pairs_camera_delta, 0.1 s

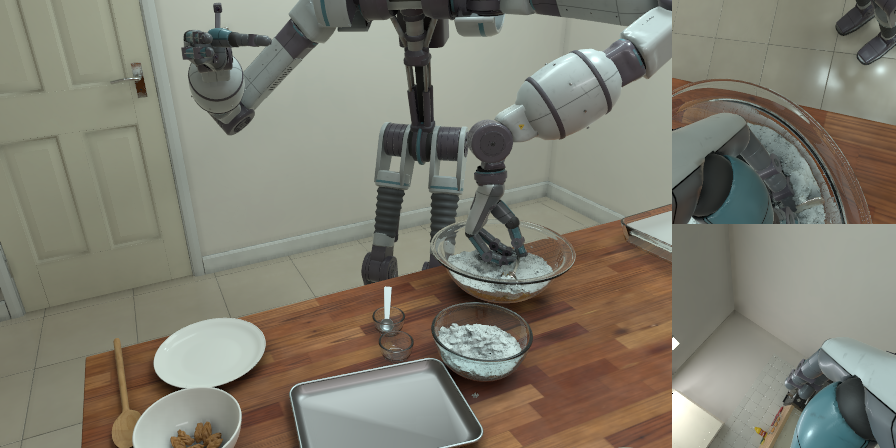R -193 -348 1058, 76 17 -62, -64 27 -72, 119, tips 21 -14 152, 30 130 154, 6 130 155. L 381 64 1177, 64 77 -3, 67 -58 -47, 0, tips 22 -46 153, 31 -63 155, 6 -65 154. Camera 642, -6 -90 -43

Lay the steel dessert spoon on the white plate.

R: position x=+0 y=+0 z=+0 thumb thumb_x=+0 thumb_y=+0 thumb_z=+0 middle middle_x=+0 middle_y=+0 middle_z=+0 | L: position x=+0 y=+0 z=+0 rotation rx=+0.1 ry=+0.0 rz=+0.0 grip=+4 thumb thumb_x=+0 thumb_y=+4 thumb_z=+0 index index_x=-1 index_y=-9 index_z=+0 middle middle_x=+0 middle_y=-9 middle_z=+1
